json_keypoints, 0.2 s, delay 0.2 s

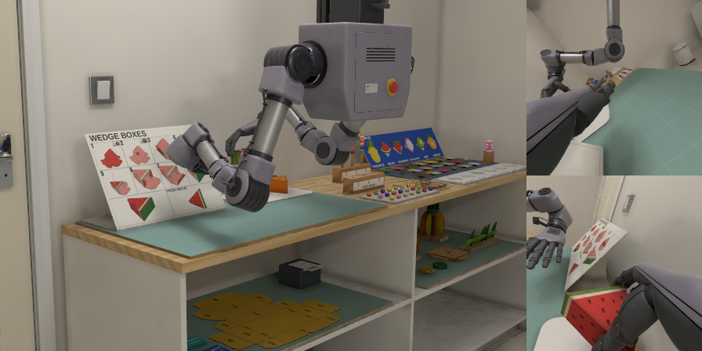R 534 -60 963, -16 30 -94, 48 85 19, 93, tips 15 -10 123, 25 96 125, 5 101 125, -15 91 121, -37 90 108. L 354 165 878, 1 -34 -94, -1 94 -34, 30, tips 56 -104 74, 30 -143 97, 5 -154 102, -20 -145 97, -44 -122 85. Base. Camera -1276 1519 1297, 73 -67 -17, -68 -74 0
{"right": {"points": [553.7, -96.2, 1075.4, 506.5, -108.5, 952.1, 561.3, -12.0, 973.2], "thumb": [14.7, -9.5, 123.5], "index": [25.0, 95.7, 124.9], "middle": [5.0, 101.2, 125.0], "ring": [-14.7, 90.6, 121.4], "little": [-37.0, 89.7, 108.3]}, "left": {"points": [353.5, 206.0, 990.8, 353.9, 187.9, 869.6, 354.6, 141.3, 886.7], "thumb": [55.7, -103.7, 74.2], "index": [30.2, -142.8, 97.2], "middle": [5.0, -153.7, 101.9], "ring": [-20.1, -144.8, 97.3], "little": [-44.3, -122.0, 85.1]}, "base": [0.0, 0.0, 0.000]}

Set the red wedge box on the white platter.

{"right": {"points": [552.8, -95.1, 1030.3, 509.5, -101.1, 908.3, 557.1, -17.3, 926.7], "thumb": [15.3, 1.5, 126.2], "index": [25.1, 86.9, 125.9], "middle": [5.0, 93.1, 126.0], "ring": [-15.0, 90.4, 121.4], "little": [-36.9, 89.6, 108.4]}, "left": {"points": [353.2, 206.1, 990.8, 353.6, 188.1, 869.6, 354.3, 141.4, 886.7], "index": [30.2, -143.1, 96.7], "middle": [5.0, -153.2, 101.3], "ring": [-20.0, -144.3, 97.7], "little": [-44.0, -121.9, 85.0]}, "base": [-0.1, 0.0, 0.000]}
